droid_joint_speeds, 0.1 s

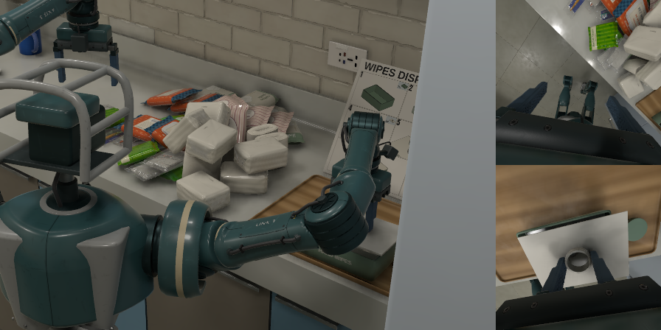R joints 40 128 -32 106 -60 96 23, 235 -529 94, -3 -1 -100, -48 -88 2, 44. L joints 154 5 -135 56 -22 106 -146, 439 87 283, 0 0 -100, 0 -100 0, 110. Torso joints 249. Base. Camera -1127 -458 943, 87 10 -47, 13 -99 2

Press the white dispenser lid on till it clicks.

[-0.20, -0.07, 0.17, 0.02, 0.00, 0.02, 0.15, 0.69, 0.00, 0.00, 0.00, 0.01, 0.00, 0.00, 0.00, 0.00, 0.000, 0.000, 0.000, 0.00]
